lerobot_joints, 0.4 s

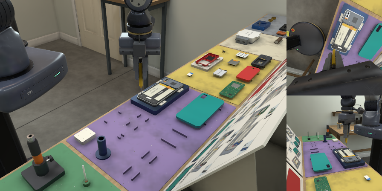R joints -18 38 97 0 45 88, 458 129 101, 0 0 -100, 94 34 0, 11. Torso joints 545. Base. Camera 713 -456 449, -33 77 -55, 92 38 -1
{"j1.pos": -18.0, "j2.pos": 38.0, "j3.pos": 97.0, "j4.pos": -0.2, "j5.pos": 44.8, "j6.pos": 88.2, "grip.pos": 10, "t1.pos": 545.2, "forward.pos": 0.0, "left.pos": 0.0, "turn_left.pos": 0.0}

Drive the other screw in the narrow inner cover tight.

{"j1.pos": -18.0, "j2.pos": 38.3, "j3.pos": 96.5, "j4.pos": -0.1, "j5.pos": 45.2, "j6.pos": 34.3, "grip.pos": 0, "t1.pos": 545.2, "forward.pos": -0.1, "left.pos": -0.2, "turn_left.pos": 0.0}
